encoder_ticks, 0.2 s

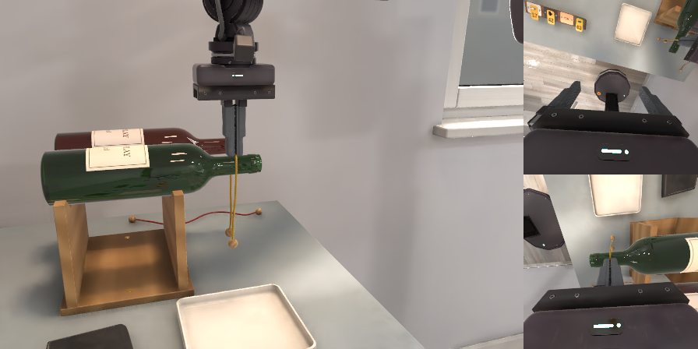R joints 97 15 -120 53 -71 22 49, 632 -178 209, 1 0 -100, 99 -16 1, 1. L joints 130 11 -121 81 -75 42 155, 531 64 417, 0 0 -100, 0 -100 0, 110. Torso joints 840. Camera 880 414 358, -43 -86 -29, -90 44 1
3153,2219,683,2646,1243,2297,2604,1,3528,2175,674,2975,1190,2521,3810,110,840

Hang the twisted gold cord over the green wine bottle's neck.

3153,2218,683,2645,1243,2298,2603,35,3528,2175,674,2975,1190,2521,3810,110,840
